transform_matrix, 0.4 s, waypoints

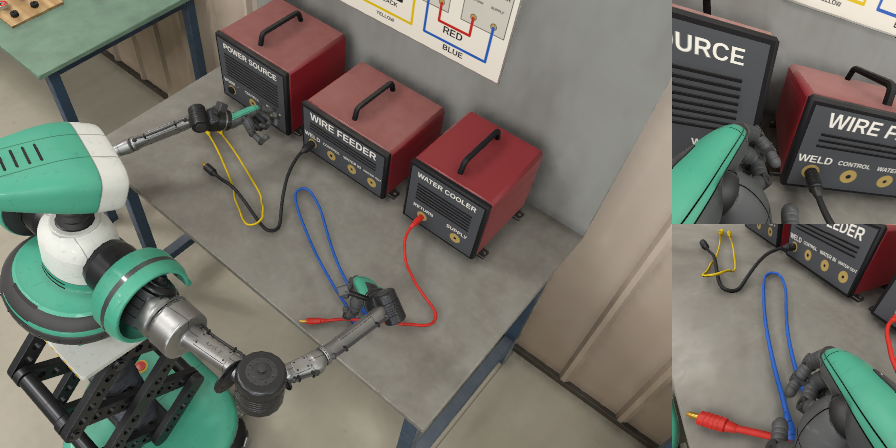R 431 -434 59, -29 32 -90, 79 61 -4, 12, tips 17 28 107, 17 66 108, 6 44 74, -10 40 67, -21 39 59. L 699 77 114, 31 -76 -57, -95 -26 -16, 25, tips 16 -19 107, 17 -74 108, 6 -44 75, -10 -40 66, -22 -39 60. Base. Camera -186 -925 1398, 47 40 -79, 67 -74 2
right matrix: -0.535 0.793 -0.290 0.431 0.726 0.608 0.322 -0.434 0.432 -0.038 -0.901 0.059; gripper: 0.012; thumb: 0.017 0.028 0.107; index: 0.017 0.066 0.108; middle: 0.006 0.044 0.074; ring: -0.010 0.040 0.067; little: -0.021 0.039 0.059
left matrix: 0.029 -0.951 0.307 0.699 -0.593 -0.264 -0.761 0.077 0.805 -0.160 -0.572 0.114; gripper: 0.025; thumb: 0.016 -0.019 0.107; index: 0.017 -0.074 0.108; middle: 0.006 -0.044 0.075; ring: -0.010 -0.040 0.066; little: -0.022 -0.039 0.060
base: 0.000 0.000 0.000

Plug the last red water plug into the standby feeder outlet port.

right matrix: -0.650 0.682 -0.336 0.408 0.626 0.731 0.272 -0.436 0.431 -0.034 -0.902 0.053; index: 0.017 0.067 0.108; middle: 0.006 0.044 0.075
left matrix: 0.029 -0.951 0.307 0.699 -0.593 -0.264 -0.761 0.077 0.805 -0.160 -0.572 0.113; gripper: 0.024; thumb: 0.016 -0.019 0.106; middle: 0.006 -0.043 0.075; little: -0.021 -0.040 0.060
